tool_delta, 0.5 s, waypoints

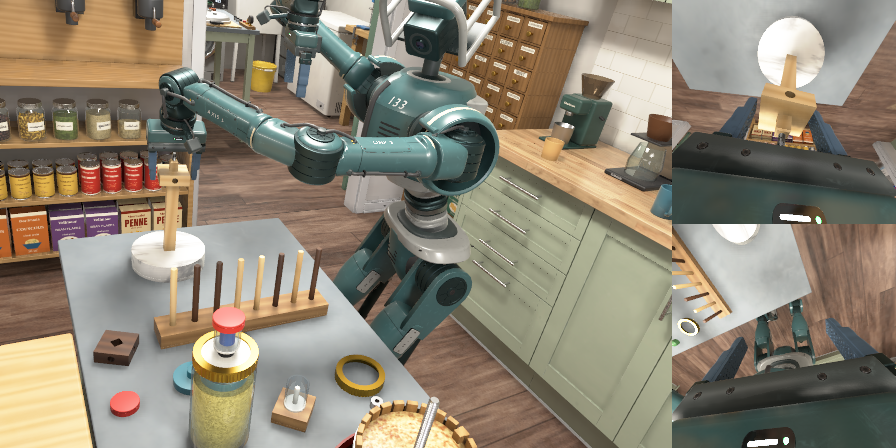R -46 307 1247, 0 100 0, -29 0 96, 110. L -270 492 1076, -10 97 24, -93 -1 -37, 73. Base. Camera 1518, 7 46 89, 99 -16 0

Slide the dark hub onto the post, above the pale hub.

L496500480501500500506 B500500500
